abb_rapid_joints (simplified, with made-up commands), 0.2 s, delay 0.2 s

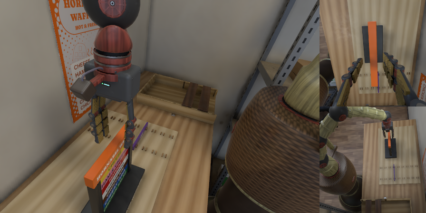R joints -48 24 25 89 0 41 121, 432 453 272, 0 0 -100, 96 29 0, 55. Torso joints 414. Camera 210 656 574, 40 -72 -57, -82 -56 13
MoveAbsJ [-48.3,24.2,25.5,88.6,0.3,41.2,121.2], v10, fine, tool0;
g_MoveTo 55.2;
Set_torso [414.4];

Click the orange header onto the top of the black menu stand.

MoveAbsJ [-48.4,14.9,24.4,94.8,0.3,45.6,121.3], v200, fine, tool0;
g_MoveTo 80.2;
